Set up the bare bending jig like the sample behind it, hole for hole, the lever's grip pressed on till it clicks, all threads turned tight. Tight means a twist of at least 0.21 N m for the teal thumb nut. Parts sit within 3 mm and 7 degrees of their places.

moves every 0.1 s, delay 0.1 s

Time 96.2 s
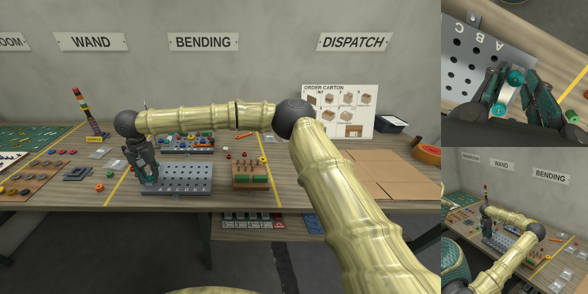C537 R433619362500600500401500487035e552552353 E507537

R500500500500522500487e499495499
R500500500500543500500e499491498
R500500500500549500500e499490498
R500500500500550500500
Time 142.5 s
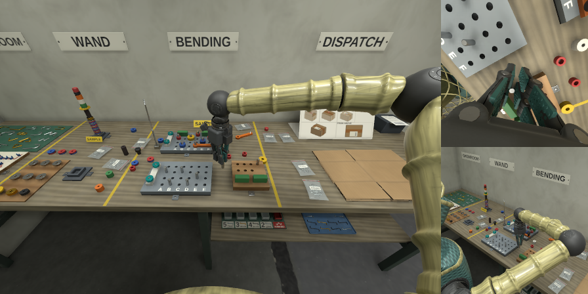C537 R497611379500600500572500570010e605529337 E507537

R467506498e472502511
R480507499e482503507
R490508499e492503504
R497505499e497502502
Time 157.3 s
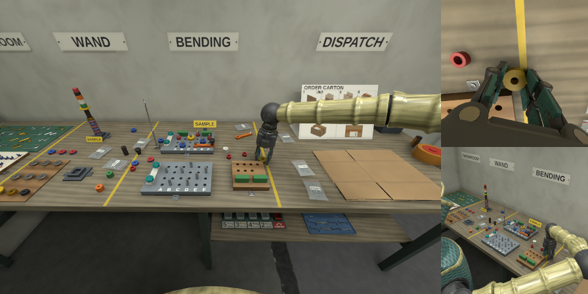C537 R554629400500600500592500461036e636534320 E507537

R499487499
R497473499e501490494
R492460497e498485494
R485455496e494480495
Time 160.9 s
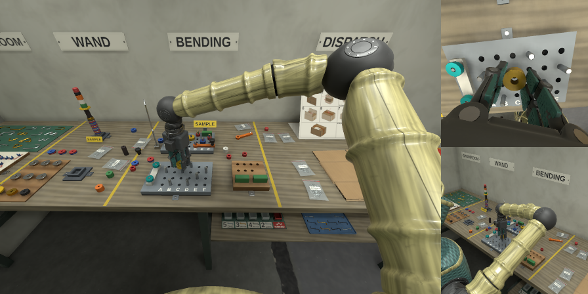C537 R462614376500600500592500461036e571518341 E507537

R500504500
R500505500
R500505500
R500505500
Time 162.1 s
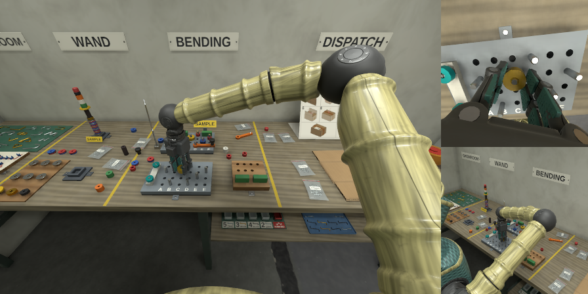C537 R462620376500600500592500461036e570521343 E507537

R500505500
R500505500
R500503500
hold
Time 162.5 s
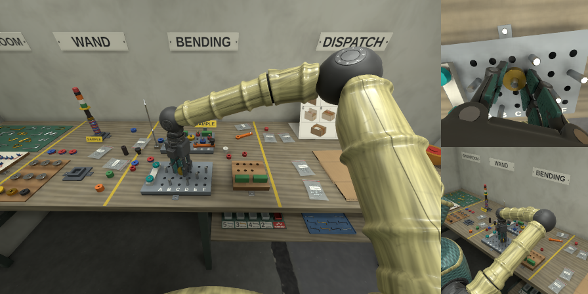C537 R462622376500600500592500461036e570522343 E507537

hold
R500500500500500500510
R500500500500500500509
hold
R500500500
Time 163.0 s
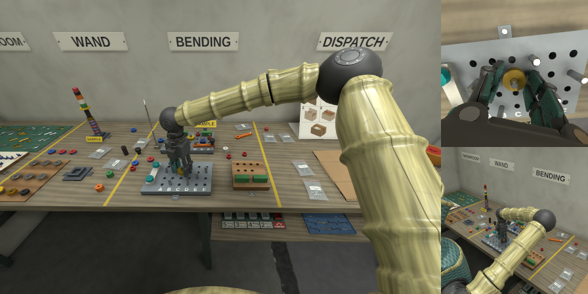C537 R462622376500600500592500461045e570522343 E507537

R500494500
R500482500e504494497
R508474504500498500492e512493495
R523473514500494500500e523495494
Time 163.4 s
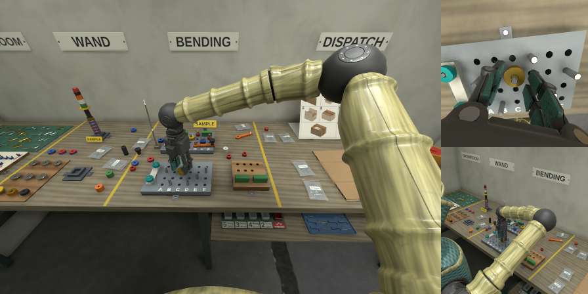C537 R464616377500600500592500462036e573519342 E507537

R535477522500490500500e532499494
R541481525500488500500e535502495
R543487526500487499500e533506496
R544493528500487499500e534508495
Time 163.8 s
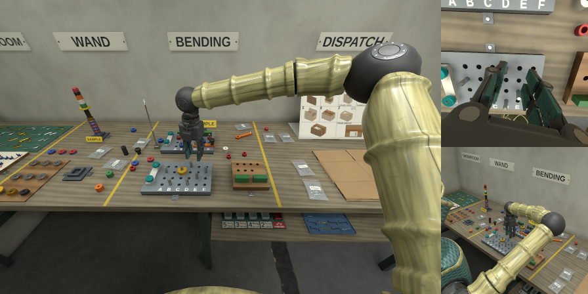C537 R481607387500600500598500478037e587520339 E507537

R545499528500487500500e532511496
R544504527500488500500e530514497
R543509527500488499500e527515497
R541515526500488499500e524517498
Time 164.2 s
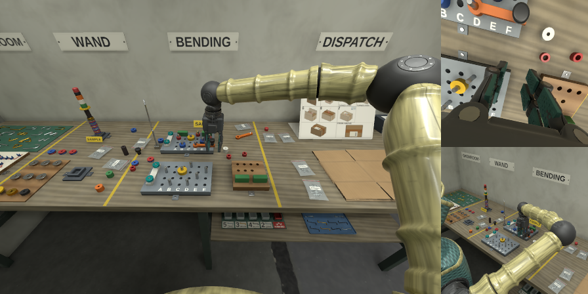C537 R500609400500600500600500498037e601526338 E507537

R536520522500489500500e521518499
R528523517501491500500e515517501
R517522511501494499500e509514502
R507517505e504510502
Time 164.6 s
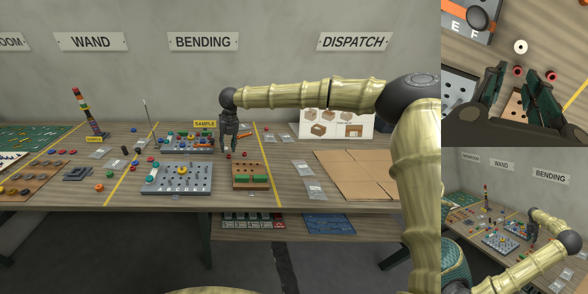C537 R512617407499600500599501511037e607532338 E507537

R502512502
hold
hold
hold
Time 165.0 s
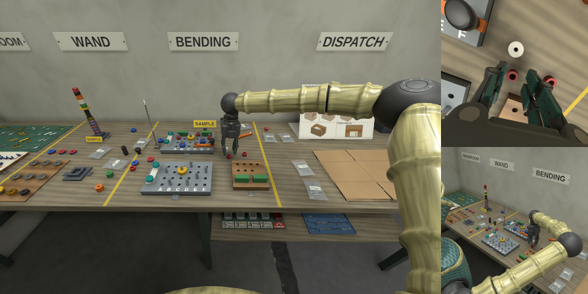C537 R514621408500600500599500512037e608535338 E507537

hold
R499506497
R499510495
R499509497
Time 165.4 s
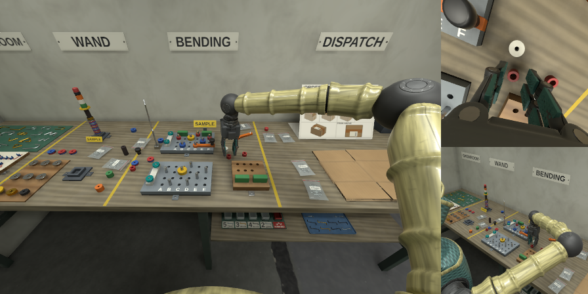C537 R514624407500600500599500512037e608536339 E507537

R499507499
R499508500
R500509500
R500506500
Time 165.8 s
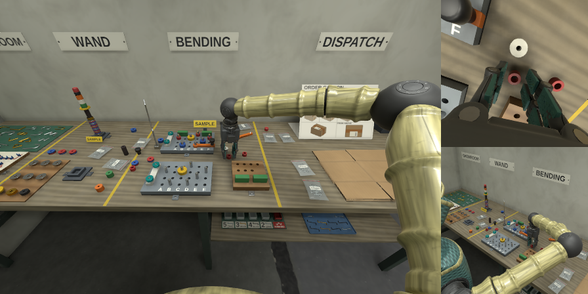C537 R513627407500600500599500512037e608537339 E507537

R500503499
hold
R500500500500500500463
hold
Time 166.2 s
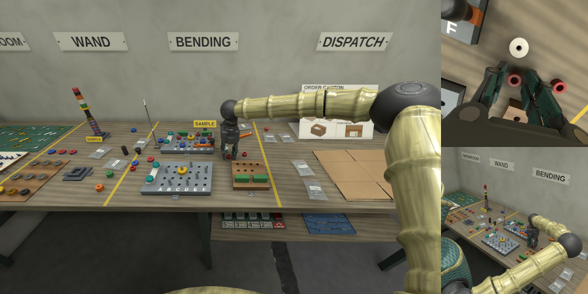C537 R513628406500600500599500512037e608537339 E507537

R500500500
hold
hold
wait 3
R499489499e501498499
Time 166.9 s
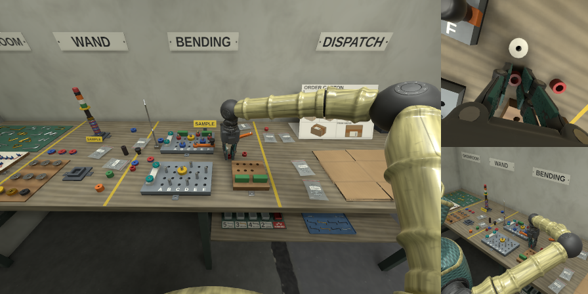C537 R514628407500600500599500512020e608537339 E507537

R497476498500501500500e501492497
R489466494500505500500e495483496
R480462490500510500500e488477496
R469468484500518500500e480475498
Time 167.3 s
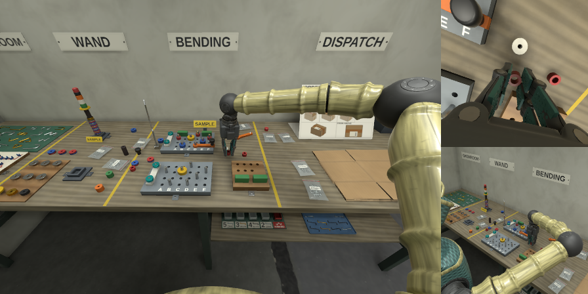C537 R510617405500600500600500506020e606531338 E507537

R461477480500526500500e474476500
R455488477499530500500e468479502
R454495476499530501500e466481502
R455500476500529501500e465483502
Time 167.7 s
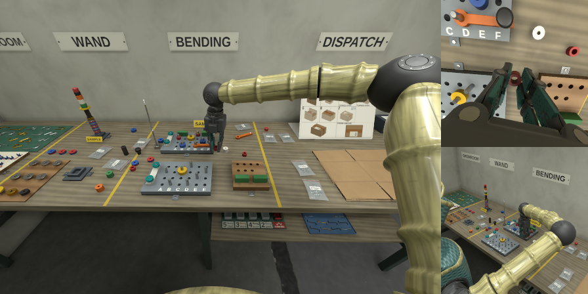C537 R495609397500600500596500473020e596523338 E507537

R456501477500528501500e465485502
R462504481500524501500e468489502
R469506485500520500500e473492501
R481508490500512500500
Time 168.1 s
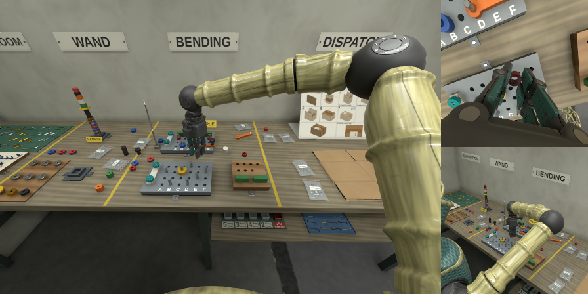C537 R477609388500600500577500436020e581516339 E507537

R491508495
R497505498
hold
hold
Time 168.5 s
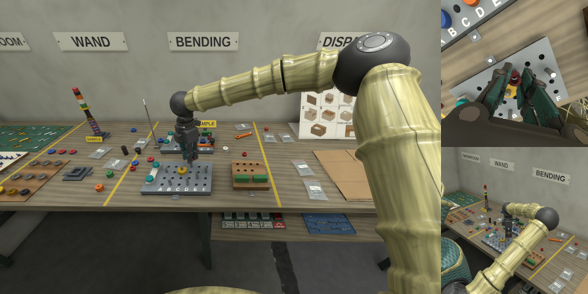C537 R471612385500600500570500428020e575515339 E507537

R500500500
hold
R500501500
R499503499
R499504499
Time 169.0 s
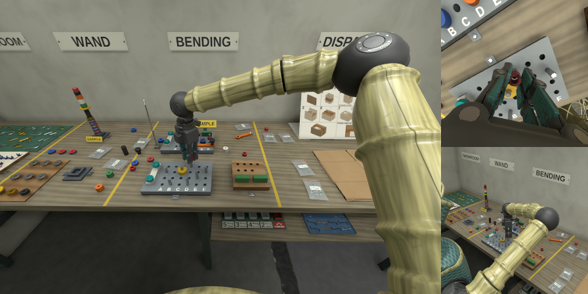C537 R471613385500600500570500428020e575516339 E507537

R500505500
R500505500
R500505500
R500504500
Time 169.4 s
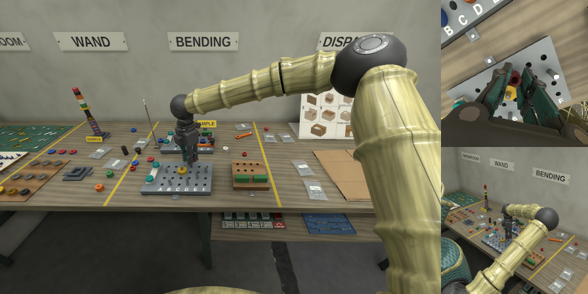C537 R471615385500600500570500428020e575516340 E507537

R500504500
R500505500
R500505500e502506503
R500505499e502506503
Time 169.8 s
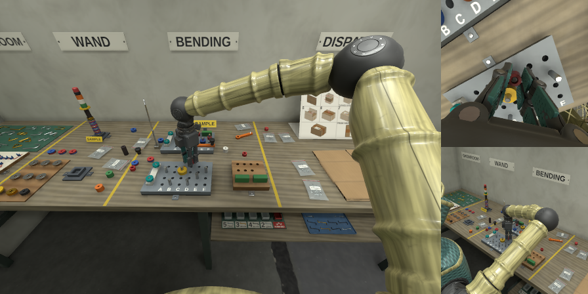C537 R471618385500600500570500428020e575518341 E507537

R500505500e501504502
R499504500e499502501
R499505500e499501501
R500505500e500502501
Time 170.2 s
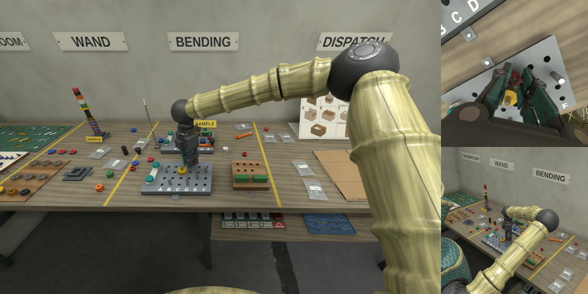C537 R471620385500600500570500428020e575519341 E507537

R500505500e500502501
R500505500e500502501
R500505500e500502501
Re500501500
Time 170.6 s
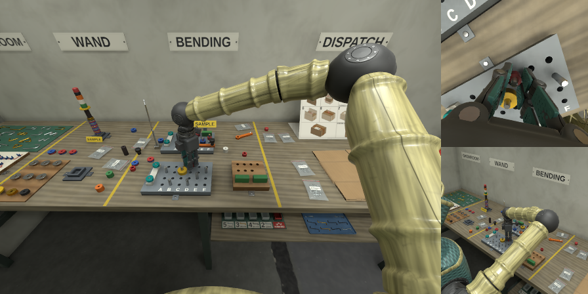C537 R471622385500600500570500429020e574520342 E507537

hold
hold
hold
R500501500500500500510
R500501500500500500508
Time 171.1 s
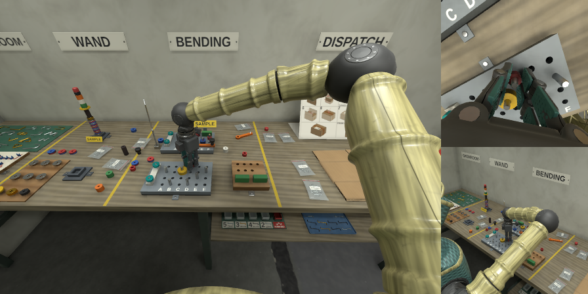C537 R471622385500600500570500429021e574520342 E507537

hold
R500500500
R500493500
R500481500
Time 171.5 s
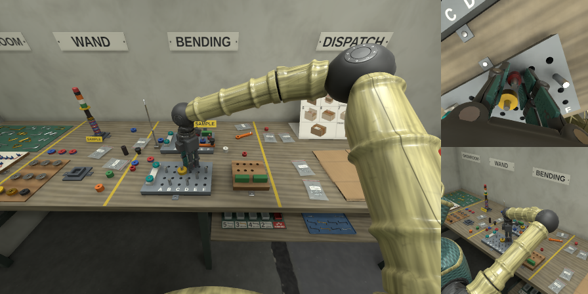C537 R471622385500600500570500429028e574520341 E507537

R511472504500494500509
R529472513500484500500e531499494
R544477520500475500500e543508495
R551484523500470500500e545512495
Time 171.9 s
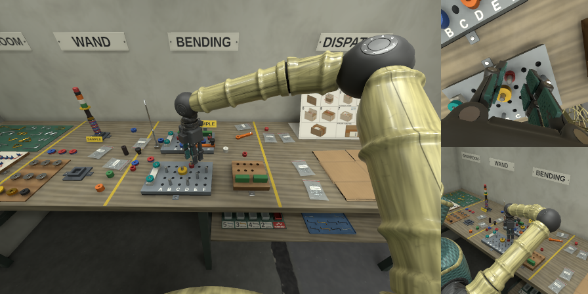C537 R477612387500600500578500437037e581517339 E507537

R553487523500468500500e545514494
R554492524500468499500e542515493
R554499525500468499500e538517493
R554504525500468499500e537519493
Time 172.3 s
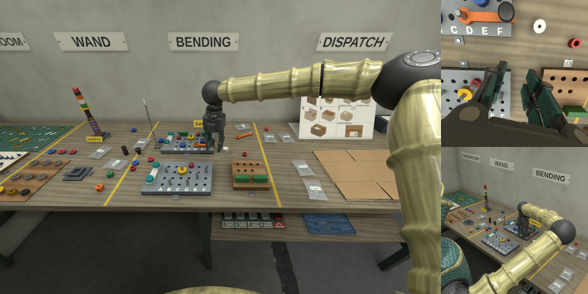C537 R503606399500600500599500485037e605525336 E507537

R553509523500468499500e534521494
R551515522500468499500e531523494
R543521519500472499500e525522495
R533524515501478499500e518521498
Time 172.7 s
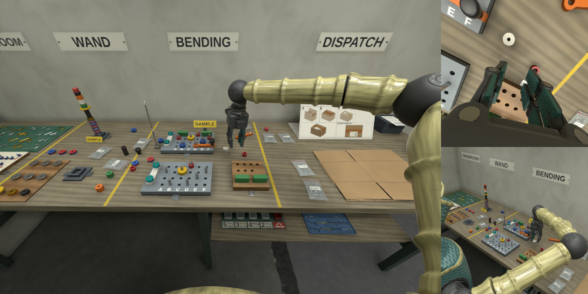C537 R526612409500600499594501533037e618535333 E507537

R521523510501486500500
R510519505
R503512501500499499500
R500504500
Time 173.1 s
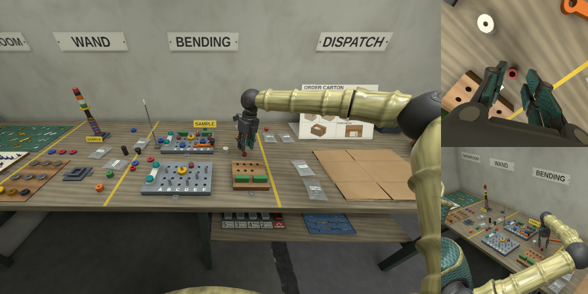C537 R534620412499600500587501549037e622540333 E507537

hold
hold
hold
R498505497
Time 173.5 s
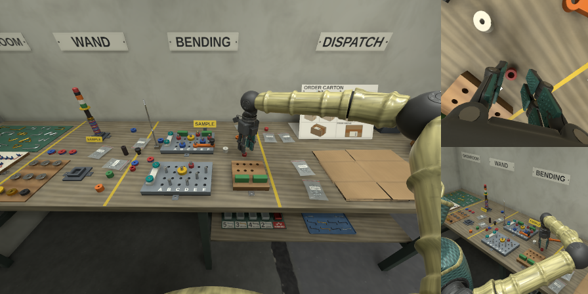C537 R534622412500600500587500549037e621540333 E507537

R497510495
R498510497
R500507499
R500508500
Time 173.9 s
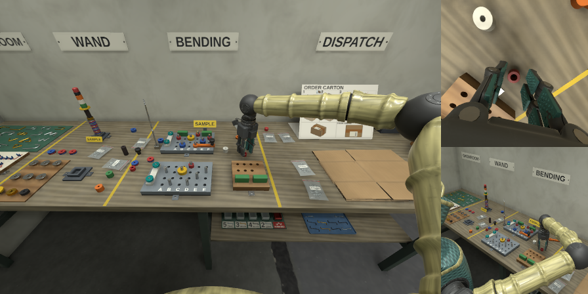C537 R533625411500600500587500549037e621541333 E507537

R500509500e502507501
R500507500
hold
R499500500
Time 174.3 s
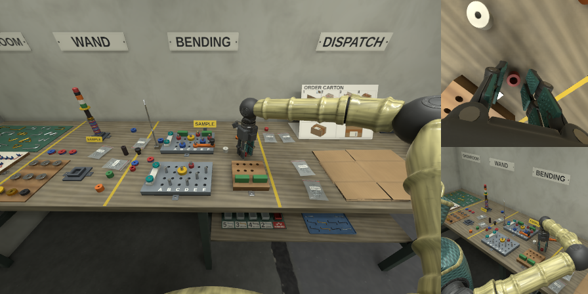C537 R534628411500600500587500549037e622543334 E507537

R499500500500500500463
hold
hold
hold
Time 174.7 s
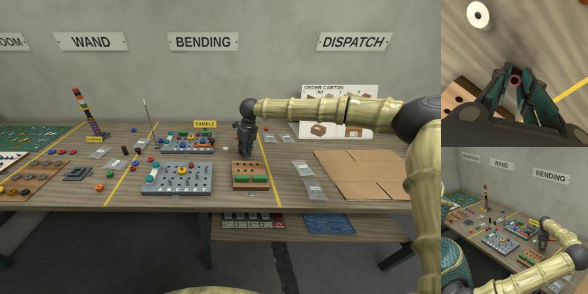C537 R533629411500600500587500549020e622543334 E507537

hold
hold
R499488499
R497476497
R490467492e498485496
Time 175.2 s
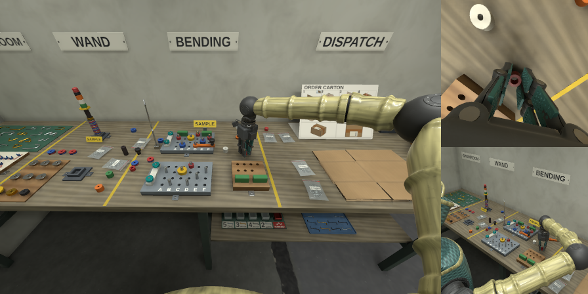C537 R533623411500600500587500549020e621540333 E507537

R482464486e496484496
R473469479e491482498
R466477473e487483501
R462487471e485486503
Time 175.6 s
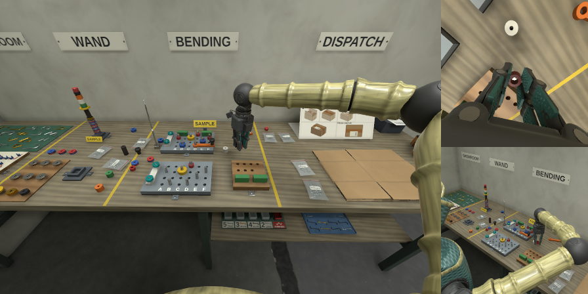C537 R522610402500600500587500549020e618533332 E507537

R460494471e483489505
R460498470e481491506
R460499469e480492506
R460501469e479494507
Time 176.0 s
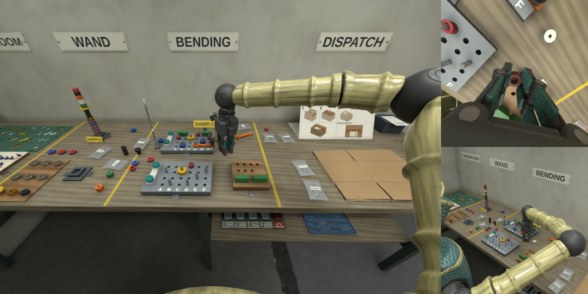C537 R504608389500600500587500549020e609528335 E507537

R462502471e478494507
R466504475e480496507
R473506480
R483508487
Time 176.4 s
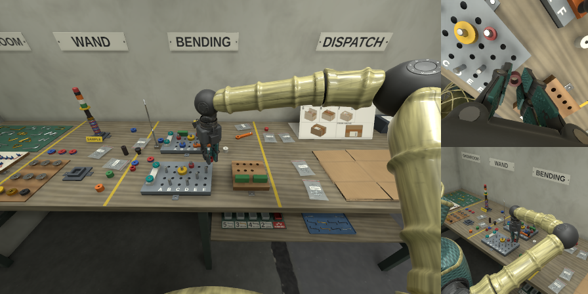C537 R491610379500600500587500549020e602526337 E507537

R492508493
R497505497
hold
R500500500
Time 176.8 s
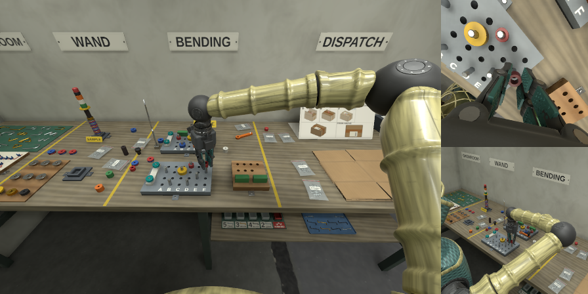C537 R487613376500600500587500549020e598526339 E507537

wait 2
R500502500
R499503500
R499504500
R500505500
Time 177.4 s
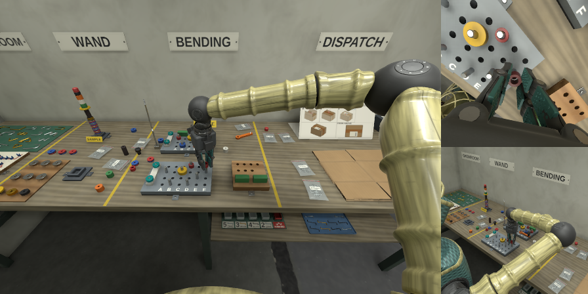C537 R487614376500600500587500549020e598527339 E507537

R500505499
R500505499e502505501
R500505500
R500505500
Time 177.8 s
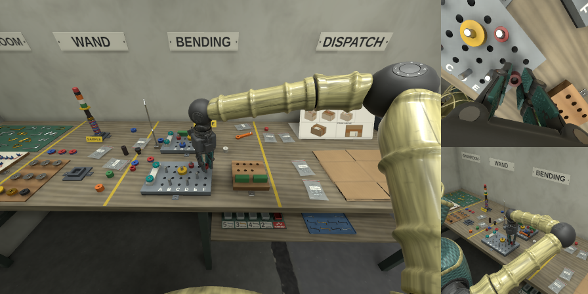C537 R487616376500600500587500549020e598528339 E507537

R499504500
R499505500
R500505500
R500505500
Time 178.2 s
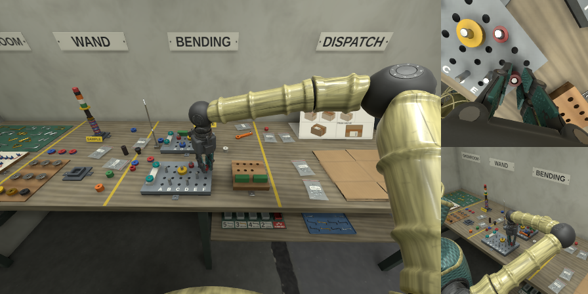C537 R487618376500600500587500549020e598529340 E507537

R500504500
R500505500
R500505500
R500505500
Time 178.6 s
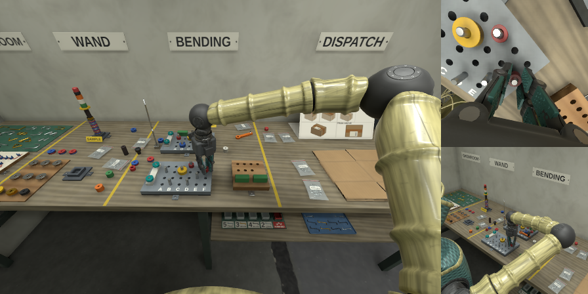C537 R487620376500600500587500549020e597530340 E507537

R500505500e502505502
R500505500
hold
hold
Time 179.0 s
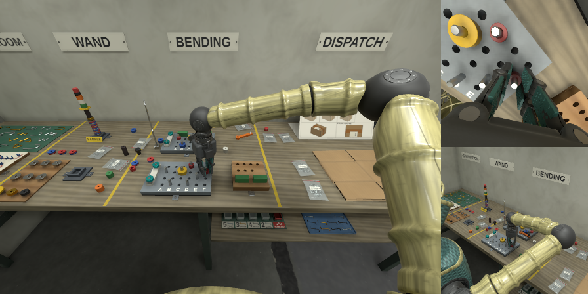C537 R487622376500600500587500549020e598531341 E507537

R500501501500500500510
R500501501500500500508
hold
hold
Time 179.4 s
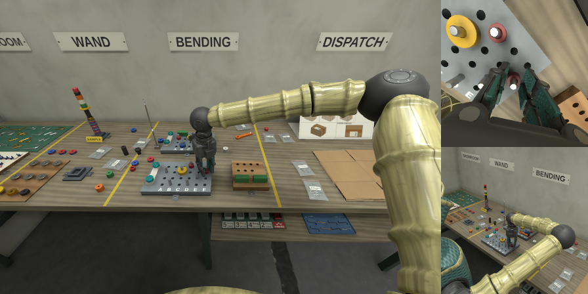C537 R487623376500600500587500549028e598532341 E507537

R499497499
R500488499
R503477499500499500504e506490494
R518474496500491500500e520492489
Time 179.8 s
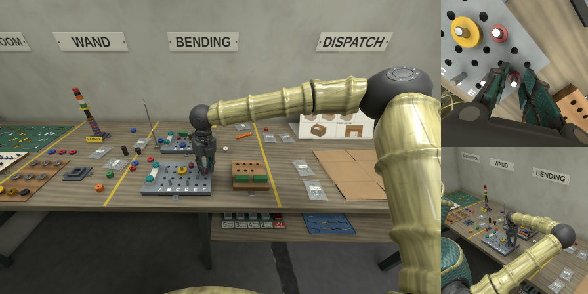C537 R488618376500600500587500549032e599529340 E507537

R536478492500483500500e537496483
R548486489500476500500e548502479
R552493488500471500500e551509478
R553498488500469499500e551512476
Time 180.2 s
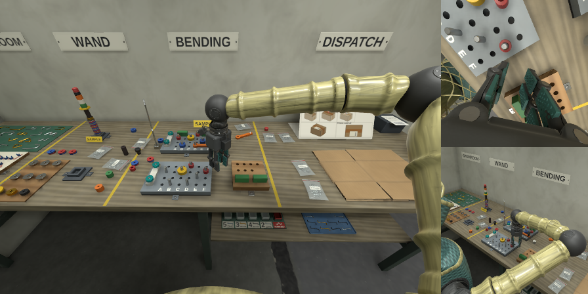C537 R507611372499600500565500576032e618529331 E507537

R554500488500469499500e551513473
R552501488500469499500e547514472
R551502488500470499500e544514471
R544504490499475499500e539514473
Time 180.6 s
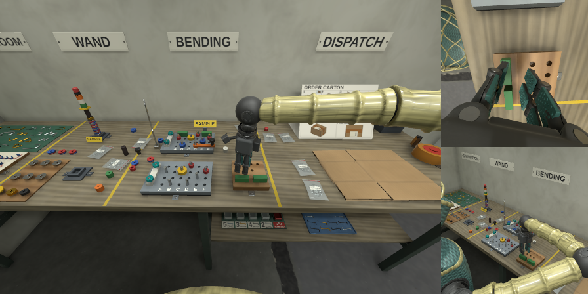C537 R530611366499600501523500597032e640536318 E507537

R536505492499480499500e529512478
R524507495500487499500e519509485
R514507497500493499500
R506505498
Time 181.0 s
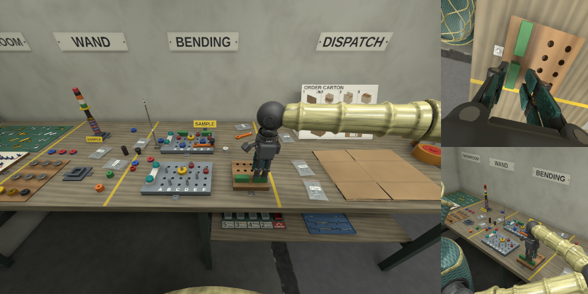C537 R541613364500600500503500600032e648540311 E507537

hold
hold
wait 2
R499502500
R499505500
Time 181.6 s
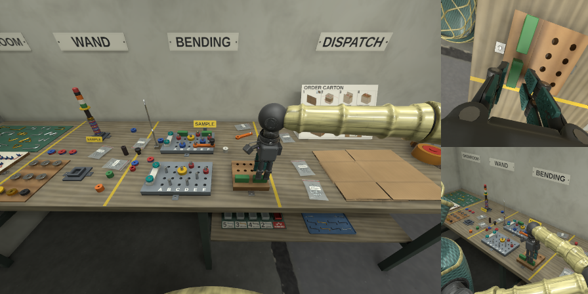C537 R542614363500600500501500600032e649540311 E507537

R500509500
R500510500
R500507500
R500504499
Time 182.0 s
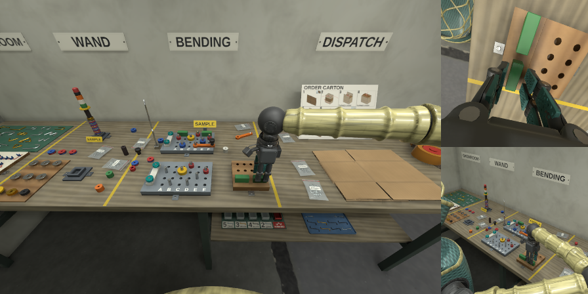C537 R542618363500600500501500600032e649541311 E507537

hold
R499500500
R499500501500500500468
hold
